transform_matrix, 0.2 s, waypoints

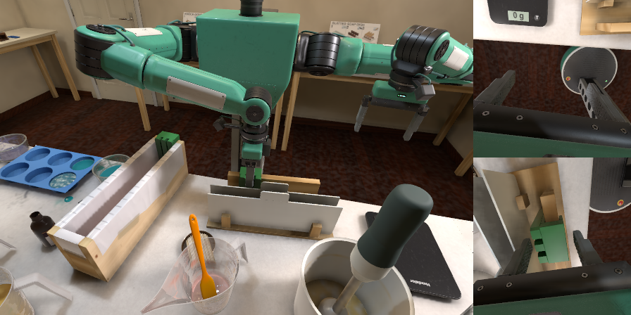R 456 94 123, 0 0 -100, -99 -10 0, 64. L 348 418 252, 0 0 -100, -10 -99 0, 110. Base. Camera 971 159 582, -77 -16 -61, -22 98 2
right matrix: 0.104 -0.995 0.001 0.456 -0.995 -0.104 -0.004 0.094 0.004 0.000 -1.000 0.123; gripper: 0.064
left matrix: 0.995 -0.104 0.001 0.348 -0.104 -0.995 -0.004 0.418 0.001 0.004 -1.000 0.252; gripper: 0.110
base: 0.000 0.000 0.000

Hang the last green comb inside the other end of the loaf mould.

right matrix: 0.092 -0.996 0.003 0.456 -0.996 -0.092 -0.005 0.094 0.006 -0.003 -1.000 0.102
left matrix: 0.994 -0.107 0.003 0.348 -0.107 -0.994 -0.003 0.417 0.003 0.003 -1.000 0.252
